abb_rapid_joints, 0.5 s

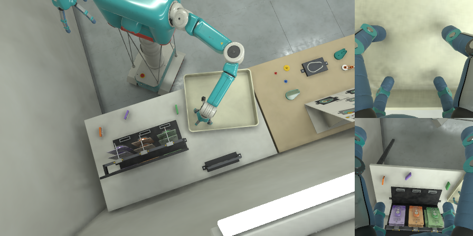R joints 149 42 -86 67 143 -115 -23, 333 -69 496, 0 0 -100, 0 100 0, 126, tips 0 -73 123, 72 0 123, 0 72 123, -72 0 123. L joints 62 93 -72 87 100 -72 -11, 439 562 26, 2 0 -100, -94 33 -2, 86, tips 0 50 123, 50 0 123, 0 -50 123, -49 0 123. Torso joints 334. Base. Camera 662 488 1201, -14 -5 -99, -38 93 0
T_ROB_R: MoveAbsJ [149.3,41.6,-85.6,66.6,142.8,-114.9,-22.9], vmax, fine, tool0;
T_ROB_R: g_MoveTo 126.1;
T_ROB_R: Set_thumb [0.0,-72.6,123.2];
T_ROB_R: Set_index [72.4,0.0,123.3];
T_ROB_R: Set_middle [0.0,72.4,123.3];
T_ROB_R: Set_ring [-72.4,0.0,123.3];
T_ROB_L: MoveAbsJ [61.8,92.5,-72.1,87.4,100.0,-71.8,-11.0], vmax, fine, tool0;
T_ROB_L: g_MoveTo 86.2;
T_ROB_L: Set_thumb [0.0,50.0,123.3];
T_ROB_L: Set_index [49.8,0.0,123.2];
T_ROB_L: Set_middle [0.0,-49.6,123.2];
T_ROB_L: Set_ring [-49.5,0.0,123.0];
Set_torso [334.5];
Set_base [0.0,0.0,0.0];

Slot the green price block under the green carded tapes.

T_ROB_R: MoveAbsJ [149.2,41.5,-85.6,66.6,142.8,-114.9,-23.0], vmax, fine, tool0;
T_ROB_L: MoveAbsJ [65.7,87.6,-75.1,77.3,100.8,-73.5,-13.2], vmax, fine, tool0;
T_ROB_L: g_MoveTo 86.4;
T_ROB_L: Set_thumb [0.0,49.8,123.5];
T_ROB_L: Set_index [49.5,0.0,123.2];
T_ROB_L: Set_middle [0.0,-50.2,123.5];
T_ROB_L: Set_ring [-49.8,0.0,123.0];
Set_base [-0.2,0.0,0.0];
